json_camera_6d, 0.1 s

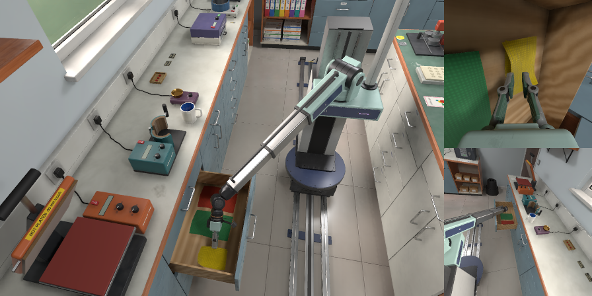R -37 498 1433, -6 99 12, -16 11 -98, 16. Base. Camera 1921, -6 -66 -75
{"arm": {"position": [-0.037, 0.498, 1.433], "rotation": [0.985, 0.080, -0.154, -0.162, 0.106, -0.981], "gripper": 0.016}, "base": [0.000, 0.000, 0.000]}

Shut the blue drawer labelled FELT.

{"arm": {"position": [-0.034, 0.473, 1.416], "rotation": [0.965, 0.148, -0.218, -0.238, 0.128, -0.963], "gripper": 0.016}, "base": [0.000, 0.000, 0.000]}
